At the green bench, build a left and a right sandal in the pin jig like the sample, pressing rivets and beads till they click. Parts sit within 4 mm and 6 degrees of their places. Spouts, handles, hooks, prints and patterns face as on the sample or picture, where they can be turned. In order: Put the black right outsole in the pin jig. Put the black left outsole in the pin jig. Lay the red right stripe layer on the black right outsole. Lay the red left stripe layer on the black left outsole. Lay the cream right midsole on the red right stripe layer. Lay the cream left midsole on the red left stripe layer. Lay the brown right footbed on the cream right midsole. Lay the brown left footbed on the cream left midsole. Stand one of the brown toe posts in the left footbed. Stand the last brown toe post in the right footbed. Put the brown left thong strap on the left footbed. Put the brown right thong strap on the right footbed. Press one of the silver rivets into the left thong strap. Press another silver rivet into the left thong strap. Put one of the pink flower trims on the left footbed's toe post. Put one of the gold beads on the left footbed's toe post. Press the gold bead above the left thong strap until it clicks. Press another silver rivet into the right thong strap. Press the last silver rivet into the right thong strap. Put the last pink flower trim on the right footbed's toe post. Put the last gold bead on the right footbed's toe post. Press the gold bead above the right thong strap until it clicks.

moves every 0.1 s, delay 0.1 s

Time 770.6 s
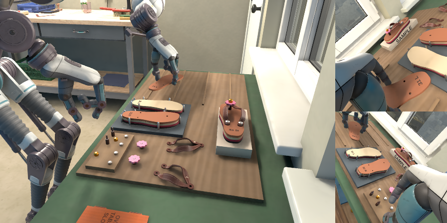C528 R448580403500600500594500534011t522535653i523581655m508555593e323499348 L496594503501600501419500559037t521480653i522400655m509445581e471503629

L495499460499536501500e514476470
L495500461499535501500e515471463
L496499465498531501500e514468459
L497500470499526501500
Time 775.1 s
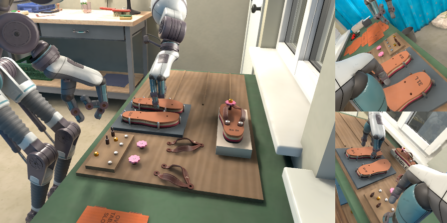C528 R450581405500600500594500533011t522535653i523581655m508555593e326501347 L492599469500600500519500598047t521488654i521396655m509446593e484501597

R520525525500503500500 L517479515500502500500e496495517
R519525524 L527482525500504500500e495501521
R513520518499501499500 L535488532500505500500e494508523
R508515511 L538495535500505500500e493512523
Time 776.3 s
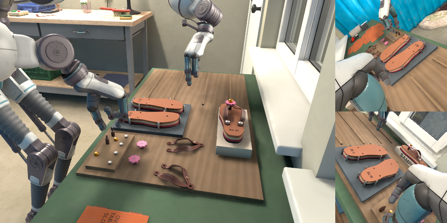C528 R459595417500600500596500529011t522535653i523581655m508555593e342516347 L524590499500600499534500594047t521488654i521396655m509446593e478507614

hold
hold
hold
R501502502
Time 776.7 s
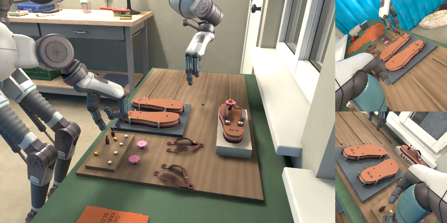C528 R459595417500600500596500529011t522535653i523581655m508555593e342516347 L524589499500600500534500594047t521488654i521396655m509446593e478507614

R501503503
R500504504
R500504504
R500505504
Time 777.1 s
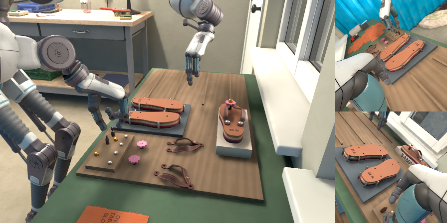C528 R459597419500600500596500528011t522535653i523581655m508555593e343517347 L524589499500600500534500594047t521488654i521396655m509446593e478507614

R501505503
R500506502
R500506501
R500506500
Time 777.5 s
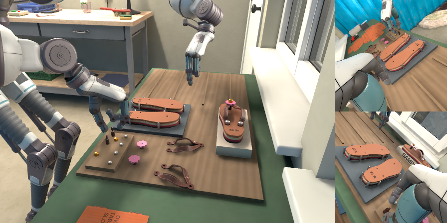C528 R460599420500600500596500529011t522535653i523581655m508555593e344518347 L524589499500600500534500594047t521488654i521396655m509446593e478507614

R500506500
R500506500
R500506500
R500506500
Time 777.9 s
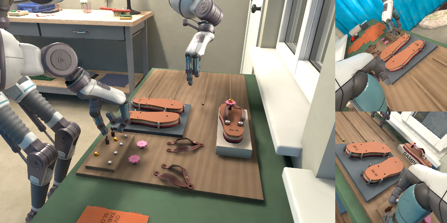C528 R460601420500600500596500529011t522535653i523581655m508555593e344519347 L524589499500600500534500594047t521488654i521396655m509446593e478507614

R500506500
R500506500
R500506500
R499500500
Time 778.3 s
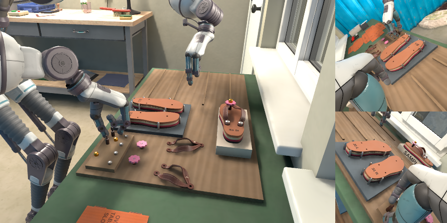C528 R460603420500600501596500529011t522535653i523580654m508555593e344520348 L524589499500600500534500594047t521488654i521396655m509446593e478507614

hold
R500500500i500501501
hold
hold
hold
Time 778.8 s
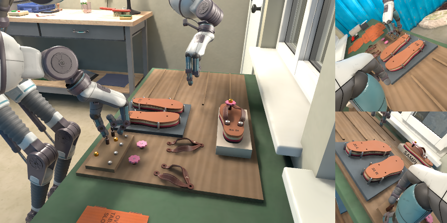C528 R460603420500600500596500529011t522535653i523580655m508555593e344520348 L524589499500600500534500594047t521488654i521396655m509446593e478507614

R501499500499500500500
R502497501t500503500i500498500
Rt500506500i501494500
hold
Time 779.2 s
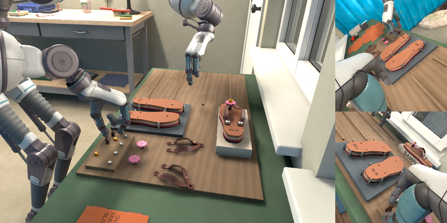C528 R460602420500600500596500529009t522537653i523580655m508555593e345520348 L524589499500600500534500594047t521488654i521396655m509446593e478507614

Rt500505500i501494500
Rt499505500i500494500
Rt499505500i500494500
Rt500505500i501494500
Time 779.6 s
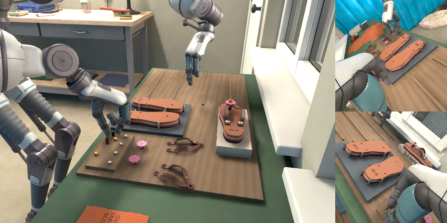C528 R460602420500600500596500529000t521544654i524572656m508555593e345520348 L524589499500600500534500594047t521488654i521396655m509446593e478507614

Rt501503499i501496499
Rt501507497i501492497m500500497
Rt502512495i502488495m500499496
Rm500499496
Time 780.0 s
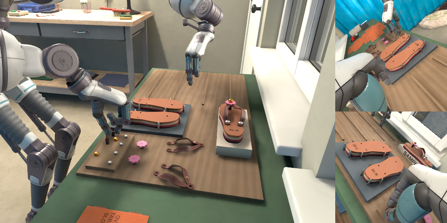C528 R460602420500600500596500529000t521544653i525570655m508554591e345520348 L524589499500600500534500594047t521488654i521396655m509446593e478507614

Rt502513496m500500496
Rm500500496
Rm500500496
Rt502512497i501488496m500500496
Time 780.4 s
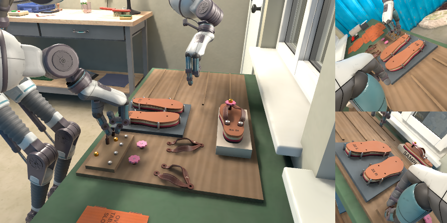C528 R460602420500600500596500529000t521545653i525570655m508554586e345520348 L524589499500600500534500594047t521488654i521396655m509446593e478507614

R500499500
R500493500m500500496
R500487500
R503478503m500501497
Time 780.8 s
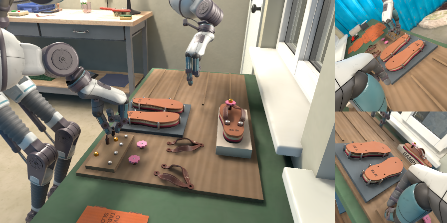C528 R460599420500600499596500529000t521545653i524570655m509554581e344519347 L524589499500600500534500594047t521488654i521396655m509446593e478507614

R508473508500502499500
R521476519500505499500
R532485530500508499500
R541493536500509499500
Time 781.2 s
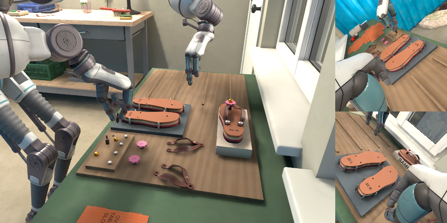C528 R467590427501600500597499522000t521545653i524570655m509555580e353524349 L524589499501600500534500594047t521488654i521396655m509446593e478507614

R543498538499510499500e561537516
R543499539499510499500e563535521
R542499540499511498500e562533525
R542500540500511498500
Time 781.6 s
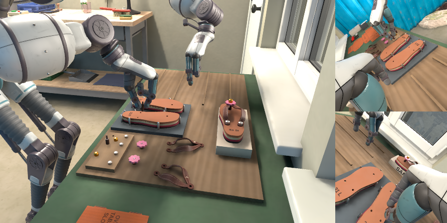C528 R483590441502600500599498510000t521545653i524570655m509555580e372535354 L524589499500600500534500594047t521488654i521396655m509446593e478507613

R542501539500510498500
R539502536499509498500
R533503531499508498500
R523505522500506499500
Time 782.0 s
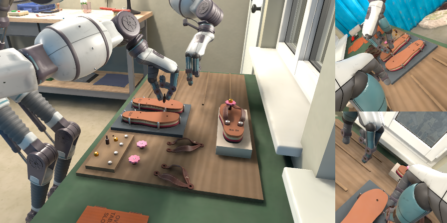C528 R499590457503600499600497496000t521545653i524570655m509555580e395547368 L524590499500600500534500594047t521488654i521396655m509446593e478507613

R514507513500504499500
R506506505
hold
hold
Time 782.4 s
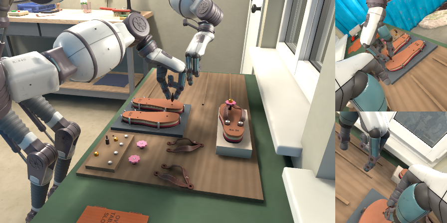C528 R504592462504600499599496491000t521545653i524570655m509555580e404551375 L524589499500600500534500594047t521488654i521396655m509446593e478507613

hold
hold
R500502501500500499500
R499504502
R499506502500500499500
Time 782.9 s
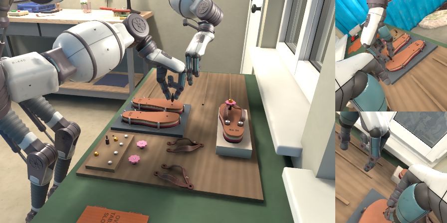C528 R504593462505600499599495491000t521545653i524570655m509555580e403552375 L524589499500600500534500594047t521488654i521396655m509446593e478507614

R499506501
R500506500
R500505500
R500503500
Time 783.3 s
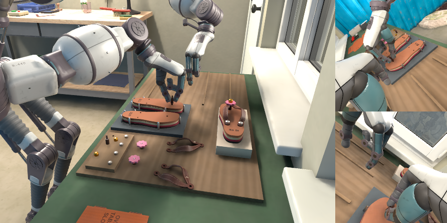C528 R504595463506600499599494491000t521545653i524570655m509555580e403553375 L524589499500600500534500594047t521488654i521396655m509446593e478507614

Rt504512496m500501499
hold
hold
R500505500t504517495i503483494
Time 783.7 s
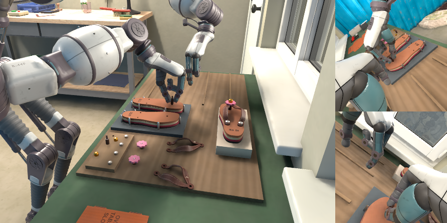C528 R504596463506600499599494491000t521545653i524570655m509556579e403553375 L524589499500600500534500594047t521488654i521396655m509446593e478507614

R500508500t504519494i504481493
R500510500t504520493i504480492
R500510500
R500509500
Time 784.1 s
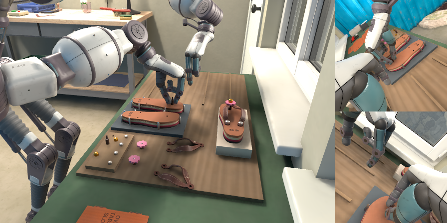C528 R504597463506600499599494491000t521547653i527569655m509556579e402554375 L524589499501600500534500594047t521488654i521396655m509446593e478507614

hold
hold
R501505499t506521493i502478491
R501502499t505516495i501483494
Rt502505498i500494498
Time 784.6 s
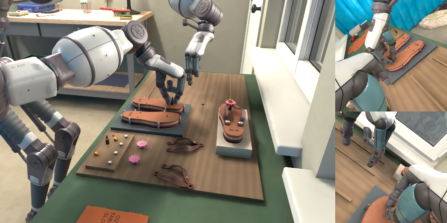C528 R504597463506600499599494491000t521547653i527569655m509556579e402554375 L524589499500600500534500594047t521488654i521396655m509446593e478507614

R501502500t499500500i499500500
Ri500501500
Rt500500499i500501500
Rt501500500i500501500
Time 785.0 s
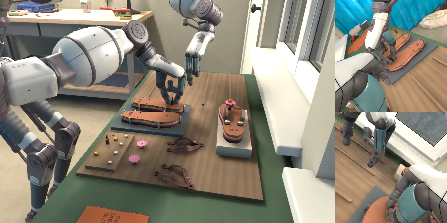C528 R504597463506600499599494491000t520545653i526571655m509556579e402554375 L524589499500600500534500594047t521488654i521396655m509446593e478507614

Rt501497500i500503500
Rt501493500i499508499m500499504
Rt502488500i498510499m500498509
Rt502487501i498507500m500498509
Rt501488501i498503500m500499508
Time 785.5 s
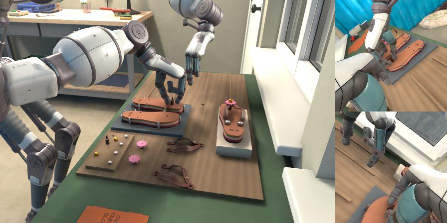C528 R504597463506600499599494491005t521541652i525578655m509555583e402554375 L524589499500600500534500594047t521488654i521396655m509446593e478507614

Rt501490501m500500505
Rt500492501i499500500
Rt500494502m500501502
hold
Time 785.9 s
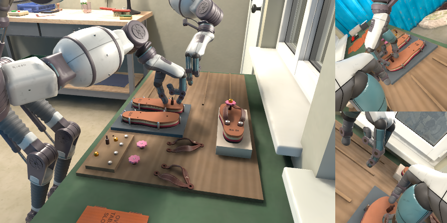C528 R504597463506600499599494491015t522532652i523581655m509554592e402554375 L524589499500600500534500594047t521488654i521396655m509446593e478507614

Rm500500501
Rt500496501m500500501
R499501500
R499497500t500497501
R499490500
R499483498t500501500
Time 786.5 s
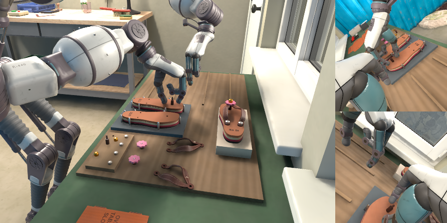C528 R504595463505600499599495491017t522530654i523581655m509554593e403553375 L524590499500600500534500594047t521488654i521396655m509446593e478507614

R496480495500501500500t500505500
R486482485500504500500t500505499
R476485475500506501500
R468490466501508501500
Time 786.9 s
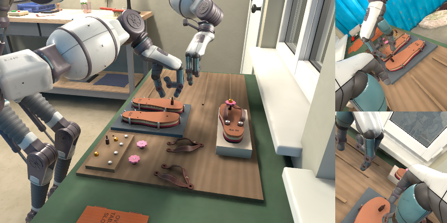C528 R500588458506600499599494487013t522534653i523581655m509554593e401550372 L524590499500600500534500594047t521488654i521396655m509446593e478507614

R464495461501510501500
R462500459501510502500
R463500459500510502500
R463500460500510502500
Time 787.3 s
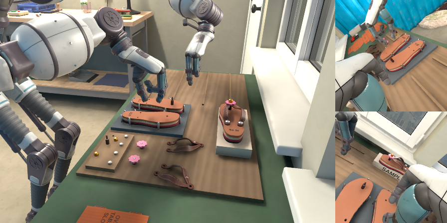C528 R484586440504600500596496472012t522535653i523581655m509554593e381543360 L524589499500600500534500594047t521488654i521396655m509446593e478507614

R463500460500510502500
R463500459500510502500
R463501459500510502500
R464504461500510502500
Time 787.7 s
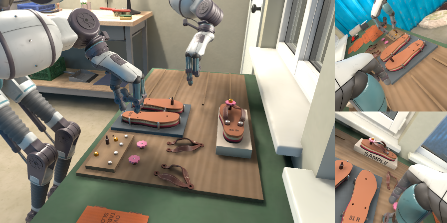C528 R470586425502600499592498461012t522535653i523581655m509554593e366536353 L524589499500600500534500594047t521488654i521396655m509446593e478507614

R466507464500509502500
R473513471500507502500
R481519479500505501500
R489521488500503501500
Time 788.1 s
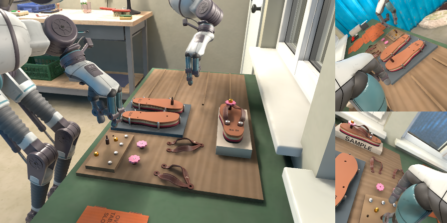C528 R458590411500600500587499450012t522535653i523581655m509554593e349525348 L524589499500600500534500594047t521488654i521396655m509446593e478507614

R496517495
R500510499500501500500
hold
hold
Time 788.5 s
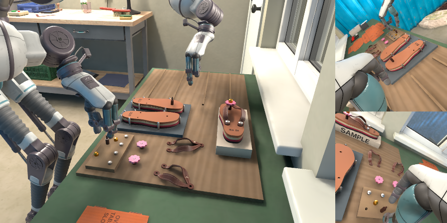C528 R456596409500600500585500448012t522535653i523581655m509554593e346524348 L524589499500600500534500594047t521488654i521396655m509446593e478507614

hold
R503506502
R505511503
R504515502
R502513500
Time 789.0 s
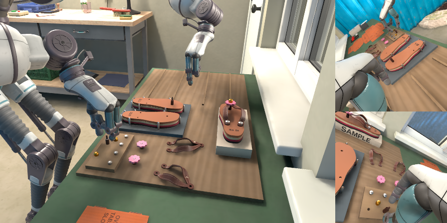C528 R457599410500600500585500448012t522535653i523581655m509554593e347526349 L524589499500600500534500594047t521488654i521396655m509446593e478507614

R501508500
hold
hold
R500500500i500498500
Rt499504500i500495500
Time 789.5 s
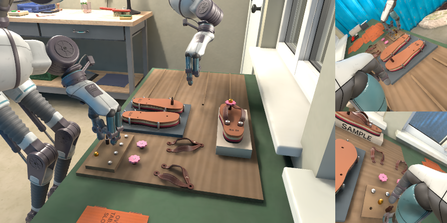C528 R458602410500600500585500448012t522535653i523581655m509554593e348528349 L524589499500600500534500594047t521488654i521396655m509446593e478507614

hold
Rt500504500i501495500
Rt500504500i501495500
Rt500504500i501495500
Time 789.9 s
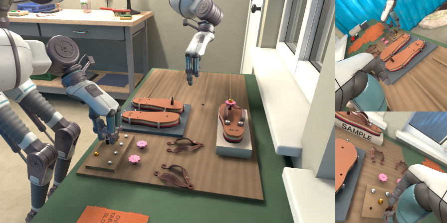C528 R458602410500600500585500448004t521540653i524575655m509554593e348528349 L524589499500600500534500594047t521488654i521396655m509446593e478507614

Rt500504500i500495500
Rt500504500i500495500
Rt500504500i501495500
Rt500502499i500497499
